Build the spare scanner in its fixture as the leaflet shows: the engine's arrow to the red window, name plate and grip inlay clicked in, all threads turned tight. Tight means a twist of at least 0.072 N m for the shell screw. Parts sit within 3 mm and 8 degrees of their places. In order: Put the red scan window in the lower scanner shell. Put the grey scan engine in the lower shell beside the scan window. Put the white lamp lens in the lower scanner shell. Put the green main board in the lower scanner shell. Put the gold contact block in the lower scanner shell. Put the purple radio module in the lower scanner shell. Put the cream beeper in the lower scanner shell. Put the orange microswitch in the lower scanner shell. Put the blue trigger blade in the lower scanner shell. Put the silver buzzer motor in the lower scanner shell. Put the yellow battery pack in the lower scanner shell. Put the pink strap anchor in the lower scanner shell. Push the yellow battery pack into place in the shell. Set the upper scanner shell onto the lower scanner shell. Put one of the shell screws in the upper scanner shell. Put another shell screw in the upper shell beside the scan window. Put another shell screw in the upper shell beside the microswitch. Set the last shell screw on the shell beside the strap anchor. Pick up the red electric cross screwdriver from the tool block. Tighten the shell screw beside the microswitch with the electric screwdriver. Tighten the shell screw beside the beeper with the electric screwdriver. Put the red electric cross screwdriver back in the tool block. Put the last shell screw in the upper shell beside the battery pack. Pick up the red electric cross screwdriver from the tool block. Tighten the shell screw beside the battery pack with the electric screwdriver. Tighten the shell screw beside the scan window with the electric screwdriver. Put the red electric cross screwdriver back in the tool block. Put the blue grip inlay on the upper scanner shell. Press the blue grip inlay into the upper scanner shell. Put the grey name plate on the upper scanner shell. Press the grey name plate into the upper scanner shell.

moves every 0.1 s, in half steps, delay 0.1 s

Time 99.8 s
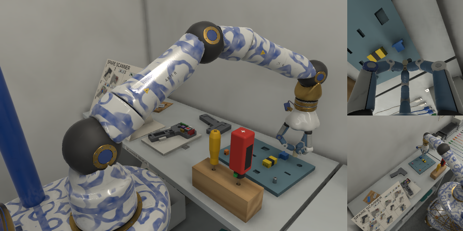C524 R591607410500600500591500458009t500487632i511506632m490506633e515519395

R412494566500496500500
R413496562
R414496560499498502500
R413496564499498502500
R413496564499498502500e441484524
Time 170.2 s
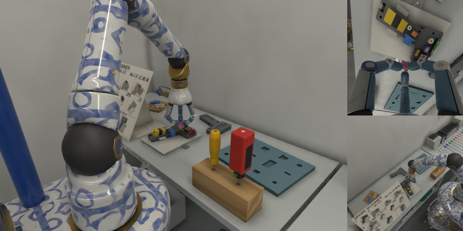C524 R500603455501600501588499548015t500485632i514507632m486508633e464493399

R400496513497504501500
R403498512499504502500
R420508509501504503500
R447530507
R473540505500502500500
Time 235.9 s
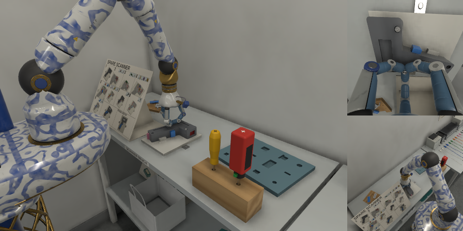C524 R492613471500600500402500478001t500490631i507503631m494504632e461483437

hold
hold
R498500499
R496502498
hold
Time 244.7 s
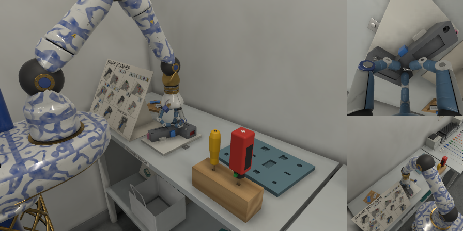C524 R494613468500600500429500570022t500481632i516509633m484509633e457483443

Rt500505500i495498500m505497500
Rt500504500i495497500m505497500
Rt500504500i496497500m504497500
Rt500504500i496497500m505497500
Rt500504500i495497499m505497499
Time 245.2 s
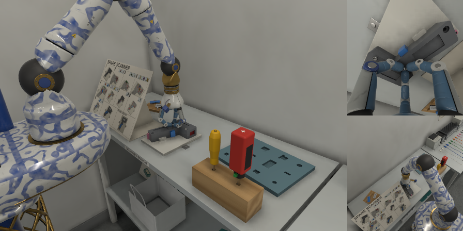C524 R494613468500600500429500570007t500488632i510506633m490506633e457483443

Rt500500499i499499499m501499499
Rt500502498i497498497m503498497
Rt500503497i496497496m504497496
R500496500t500504498i495497497m505497497
R500488500
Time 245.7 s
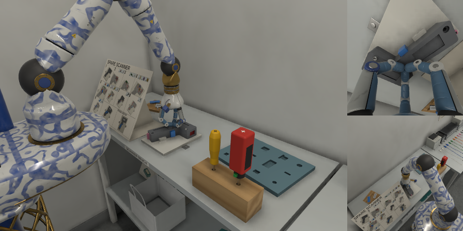C524 R494613468500600500429500570002t500490632i507504632m493504632e457483443

R500482500
R500482500
R500482500
R500482500
R500486500
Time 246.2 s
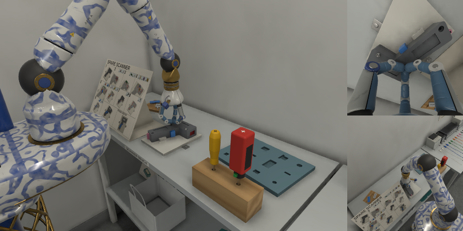C524 R494609469500600500429500570002t500490632i507504633m493504633e455480442

hold
R500498500
hold
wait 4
R512502495
R528504489498502499500
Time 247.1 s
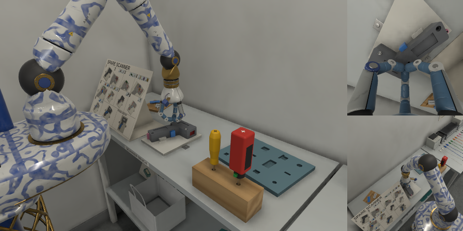C524 R494607469500600500429500570002t500490632i507504633m493504633e454479441

R552508481500506500500
R569510474500508500500
R570510472500508500500
R561508477501508498500
R542506483501506498500
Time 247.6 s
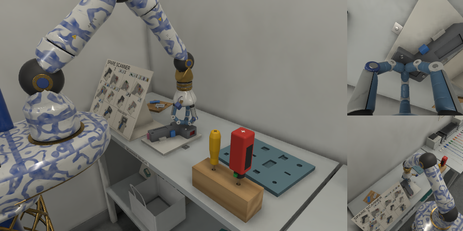C524 R508609463499600500432500574002t500490632i507504633m493504633e462485439

R526504488
R512502495
hold
hold
hold
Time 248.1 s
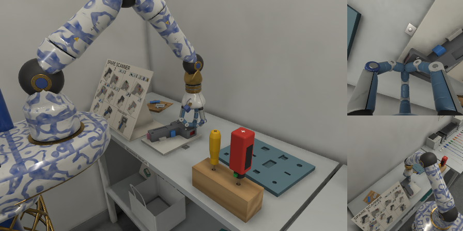C524 R515610460500600500434500575002t500490632i507504633m493504633e465487437

R500500500500502500500
hold
hold
R500506500
R500512500
R500512500
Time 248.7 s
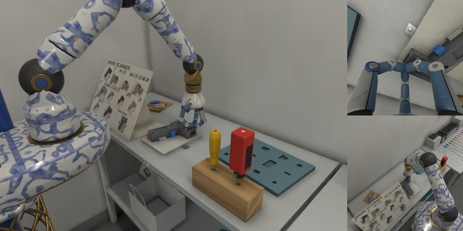C524 R515611460500600500435500576002t500490632i507504633m493504633e466488438

R500508500
hold
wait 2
Rt500502499i498499499m502499499
Rt500499500i499500500m501500500
Ri501500500m499500500
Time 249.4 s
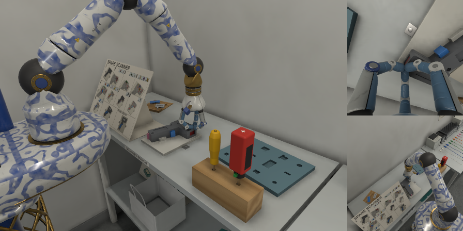C524 R515613460500600500435500576002t500490633i508504633m493504633e466489438

Rt500498500i502501500m498501500
Rt500498499
Rt500496500i504503500m495503500
Rt500494500i507504500m493504500
hold
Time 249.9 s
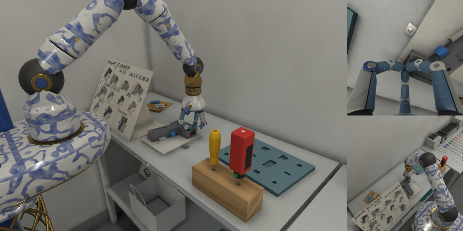C524 R515613460500600500435500576008t500487632i510505633m490505633e466489438

hold
hold
Ri501501500
hold
R500494500
R500486500
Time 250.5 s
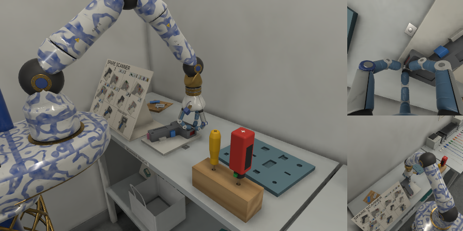C524 R515613460500600500435500576020t500482633i516509633m484509633e466489438

R500480500
R500478500
R500484500
hold
hold
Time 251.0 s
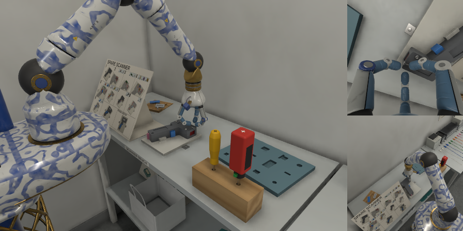C524 R515608460500600500435500576020t500482633i516509633m484509633e464486437

hold
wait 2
R500492500500510500500
R501486498500524500500
R501488498500540500500
R502494496499552502500
